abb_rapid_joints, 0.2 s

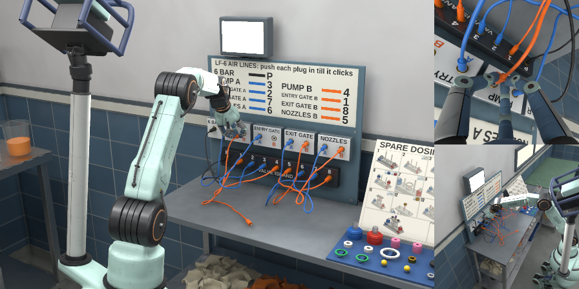R joints -27 26 73 -15 41 -71, 631 279 1082, 53 14 -84, -25 97 0, 5, tips 0 -22 145, 3 1 146, -7 0 147. Torso joints 230. Base. Camera -728 -995 1677, 67 67 -32, 70 -71 -3
MoveAbsJ [-26.6,26.0,72.5,-15.4,40.7,-71.0], vmax, fine, tool0;
g_MoveTo 5.3;
Set_thumb [0.0,-22.3,144.6];
Set_index [2.8,1.2,145.6];
Set_middle [-6.6,-0.1,147.1];
Set_torso [229.6];
Set_base [0.0,0.0,0.0];

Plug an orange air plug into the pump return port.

MoveAbsJ [-26.0,27.0,70.8,-13.5,41.3,-74.3], vmax, fine, tool0;
g_MoveTo 25.4;
Set_thumb [0.0,-1.7,135.0];
Set_index [-25.7,-14.8,120.3];
Set_middle [26.4,-15.2,119.0];
